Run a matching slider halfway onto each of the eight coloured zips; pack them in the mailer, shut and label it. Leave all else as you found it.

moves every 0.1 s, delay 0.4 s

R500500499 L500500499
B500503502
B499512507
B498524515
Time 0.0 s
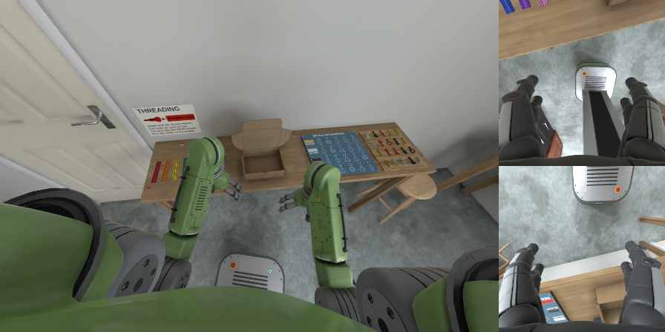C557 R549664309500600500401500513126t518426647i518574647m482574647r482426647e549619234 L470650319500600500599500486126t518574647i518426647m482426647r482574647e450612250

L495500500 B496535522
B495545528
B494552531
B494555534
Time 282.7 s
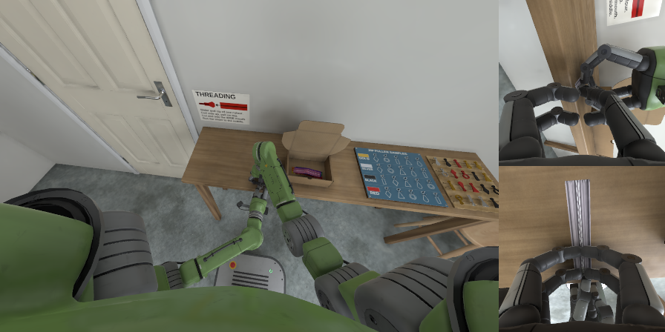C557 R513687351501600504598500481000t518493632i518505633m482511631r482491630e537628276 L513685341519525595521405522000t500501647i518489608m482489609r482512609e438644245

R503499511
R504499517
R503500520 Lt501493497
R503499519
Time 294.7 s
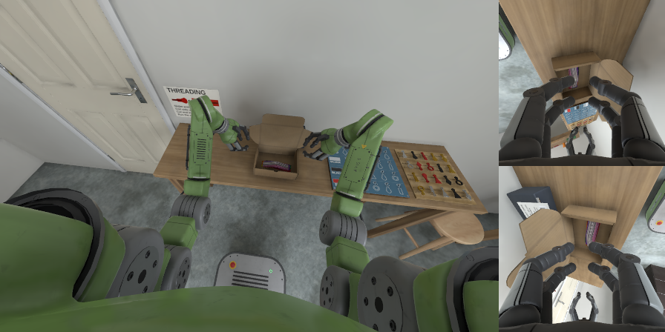C557 R561637362462585537487534407022t518481647i518519646m482518646r482482646e562622277 L491636372546585525514466593022t519519647i518481647m482481646r482519646e455623291

hold
hold
hold
hold
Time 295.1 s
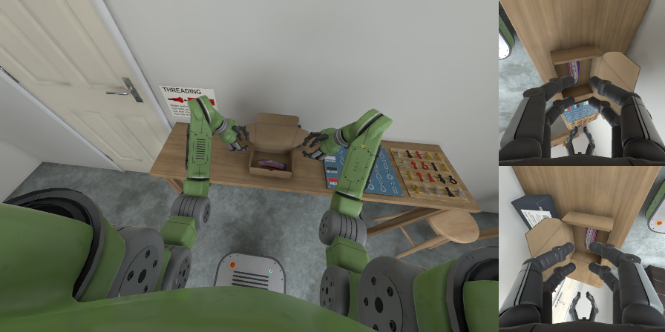C557 R561636362463585537487534407022t518481647i518519647m482518646r482482646e562622277 L492637372547585525513466593022t519519647i518481647m482481646r482519646e455624291

hold
hold
R500498510497500500500 L496498510498500500500
R504496522494500501500 L494496521496500500500
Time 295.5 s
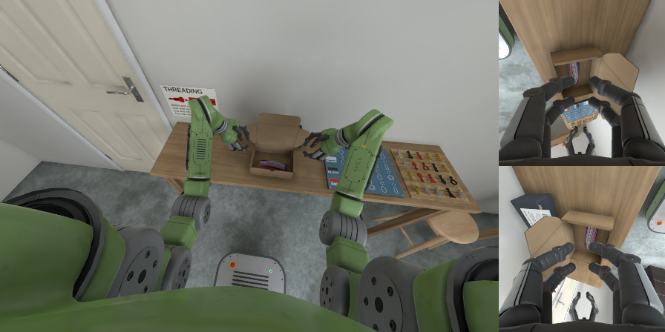C557 R561636362462585537487534407022t518481647i518519647m482518646r482482646e562622277 L492637372546585525514466593022t519519647i518481647m482481646r482519646e455624291

R507494535491500502500 L491495535493500501500
R508494543489501502500 L489495544492501501500
R508493545488501501500 L489493545492501501500
R507492542489501501500 L488493542492500502500
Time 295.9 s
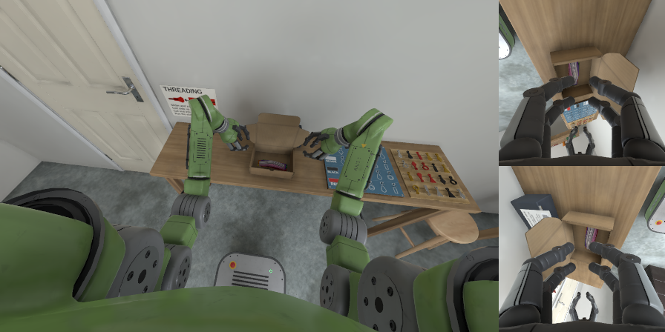C557 R562636366462586534487531406022t518481647i518519647m482518646r482482646e565618283 L492636375546586523514468594022t519519647i518481647m482481646r482519646e456621297

R505494535491501501500 L497492537492500502500
R503498527493501500500 L511493531491500502500
R499503518496501500500 L521495521492499502500
R495510507 L526500508494499502500
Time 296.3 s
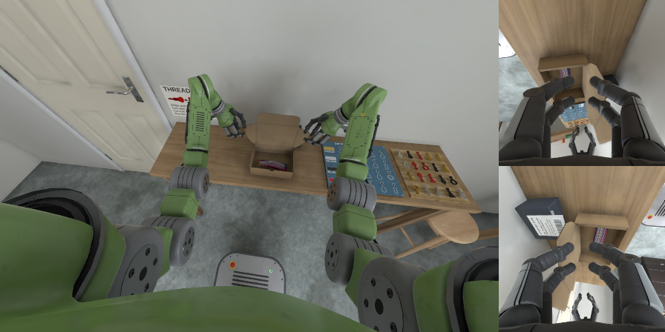C557 R565634383460590518486514402022t518481647i518519647m482518646r482481646e569599303 L487634393545588511515480597022t519519647i518481647m482481646r482519646e454604316

R492516499500500500500 L523507499497500501500
R491519496 L516513495
R491517497i500504502 L509518496
R495506499 L508518496
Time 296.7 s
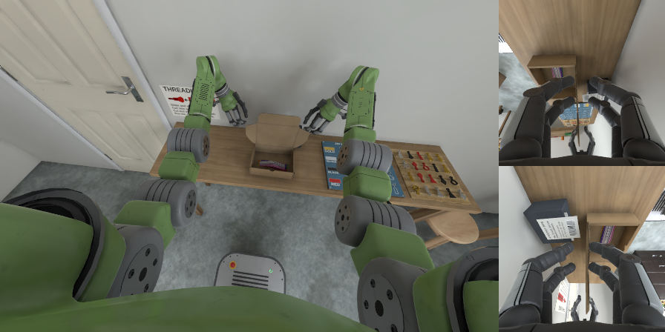C557 R566635394459591509485503401021t518481647i518518646m482518646r482481646e571586313 L492633405543590498516495599022t519519647i518481647m482481646r482519646e459585329

Re500498501 L505512496e503510499
L502505496e501505500
Le501499501
hold
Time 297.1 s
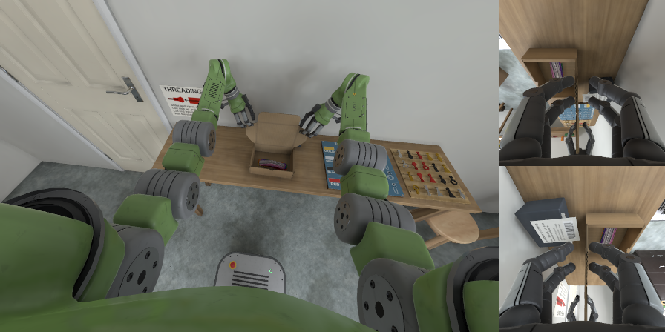C557 R563641394458591509486503401022t518481647i518519647m482518646r482481646e569590313 L499639404542590496516496599022t519519647i518481647m482481646r482519646e462588329

hold
Rt500505500i500495500m500496500r500505500 Lt500494500i500505500m500504500r500496500
hold
Rt500505500i500494500m500495500r500505500 Lt500494499i500506499m500504500r500495500
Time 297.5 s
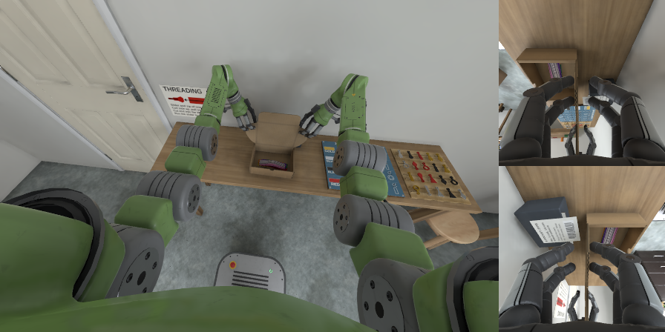C557 R563641394458591509485503401022t518481647i518519647m482519646r482481646e569589313 L500641404542590497516496599022t519519647i518481647m482481646r482519646e462590329

Rt500505500i500494500m500495500r500505500 Lt500494499i500506499m500504500r500495500
Rt500505500i500494500m500495500r500505500 Lt500495500i500505500m500504500r500495500
Rt500505500i500494500m500495500r500505500 Lt500496500i500505500m500504500r500495500
Rt500505500i500494500m500495500r500505500 Lt500496500i500505500m500504500r500495500
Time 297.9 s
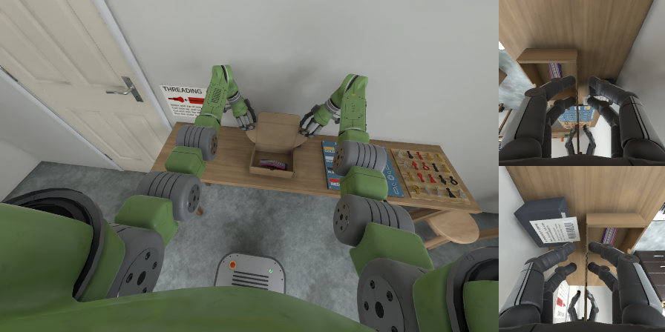C557 R563641394458591509485503401014t518485647i518516647m482516646r482485647e569589313 L500641404542590497516496599013t519514647i518484647m482484646r482516646e462590329

Rt500505500i500494499m500495500r500505500 Lt500495500i500505500m500504500r500495500
Rt500501500i500498499m500495500r500505500 Lt499500500i500501500m500504500r500495500
Rt500503498i500493497m500496498r500505498 Lt500501500i500500499m500505500r500498500
Rt500509495i500486493m500488494r500512494 Lt500496498i500506497m500503498r500496498
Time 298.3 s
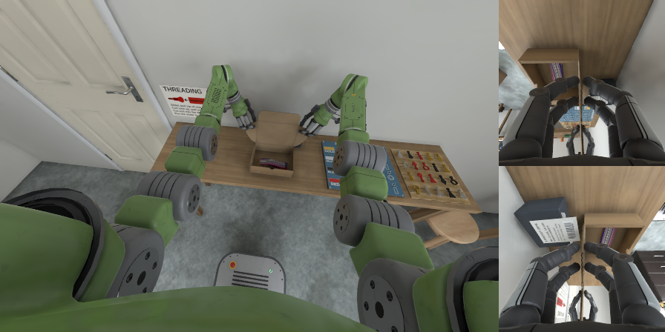C557 R563641394458591509485503401002t518491647i518510647m482510647r482491647e569589313 L500641404542590497516496599002t519508646i518490647m482489646r482510647e462590329

Rt500514493i500479489m500482490r500518489 Lt500490496i500514494m500510495r500488494
Rt500514493i500478489m500481490r500519489 Lt500486494i500520491m500517491r500481490
Ri500479489 Lt500486493i500521490m500519490r500480490
Lr500481490
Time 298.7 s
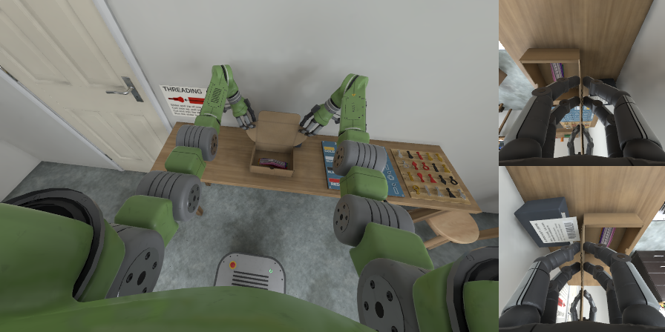C557 R563641394458591509485503401000t518493647i518508647m482508647r482492647e569589313 L500641404542590497516496599002t518508647i518490647m482491647r482508647e462590329

R499498497 L499498497
R499498496 Li500521490
hold
hold
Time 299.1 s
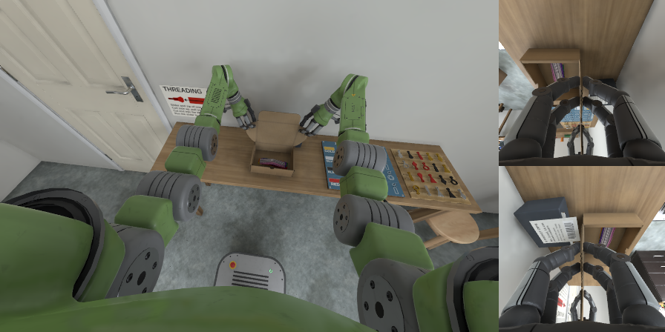C557 R563641394459591509485503401000t518494646i518507647m482507646r482493646e569589313 L500641404542590497516496599000t518505646i518492646m482492646r482506646e462590329

hold
R499498496500508500500 L499499495499492500500
R498498494499516500500 L499498493498484500500
R497499492498519501500 L499498491498481500500
